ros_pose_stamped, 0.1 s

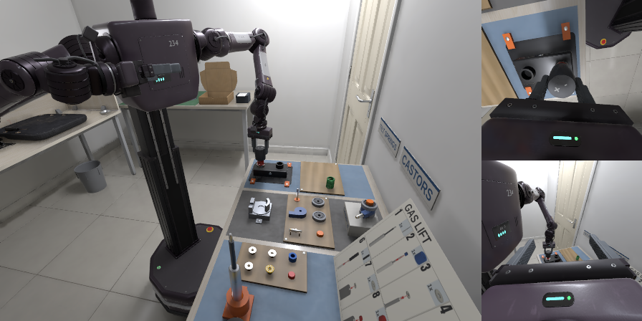R 310 -119 569, -2 100 -7, 97 4 23, 110. L 227 357 122, 0 0 -100, -96 -29 0, 52. Base. Camera 894 -436 658, -62 61 -49, 72 69 -6
right_pose: {position: {x: 0.3103, y: -0.1192, z: 0.5687}, orientation: {x: -0.448, y: -0.579, z: -0.531, w: 0.428}}
right_gripper: {position: 0.1100}
left_pose: {position: {x: 0.2271, y: 0.3574, z: 0.1225}, orientation: {x: -0.802, y: 0.597, z: 0.000, w: 0.000}}
left_gripper: {position: 0.0524}
base: {forward: 0.0000, left: 0.0000, turn_left: 0.000}

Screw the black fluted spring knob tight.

right_pose: {position: {x: 0.3102, y: -0.1192, z: 0.5688}, orientation: {x: -0.447, y: -0.579, z: -0.531, w: 0.428}}
left_pose: {position: {x: 0.2276, y: 0.3566, z: 0.1230}, orientation: {x: -0.683, y: 0.731, z: 0.000, w: 0.000}}
left_gripper: {position: 0.0674}
